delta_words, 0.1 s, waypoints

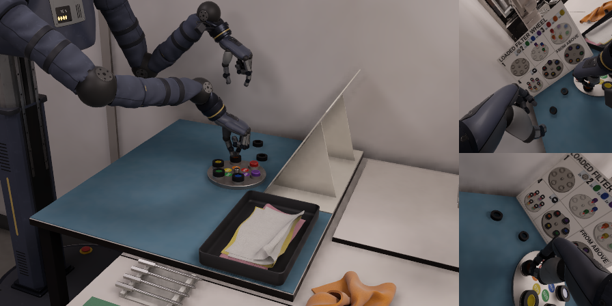R 29 623 1378, 0 100 0, 100 0 10, 0, tips 14 40 124, 17 51 125, 7 44 71, -10 40 63, -21 39 57. L 33 460 1556, 0 100 0, -92 0 38, 27, tips 15 -18 125, 15 -76 126, 6 -43 74, -10 -40 66, -22 -39 59. Base. Camera 670, 1 41 91, 100 -2 0

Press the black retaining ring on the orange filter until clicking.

R down 9 tipaway 0t502513496i502488496m500500497r500500497l501501498 L right 1 down 1 tipaway 0 close 1t500500500i501500500m500500500r500500499l500500500 B500500500
